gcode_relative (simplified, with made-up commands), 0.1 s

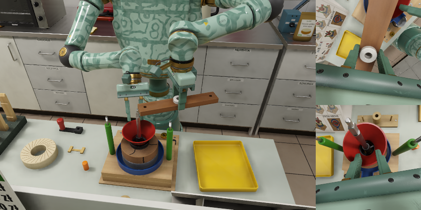R 463 -25 220, 58 15 -80, 25 -97 0, 33. L 487 125 323, 1 -1 -100, -92 -40 -1, 40. Base. Camera 1104 135 790, -78 -10 -62, -12 99 0

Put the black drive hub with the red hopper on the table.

T1 G91 G1 X0.1 Y1.3 Z-0.5
T2 G91 G1 X-2.0 Y19.4 Z-12.6 A0.2 B-0.1 C3.9 S30.4
